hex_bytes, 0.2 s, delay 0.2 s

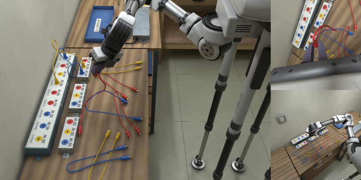R -155 703 853, -47 87 13, 74 31 60, 13. Base. Camera 1804, -1 69 73, 100 1 0

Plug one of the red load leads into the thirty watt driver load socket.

9127CC69B75590A669FFF800800800
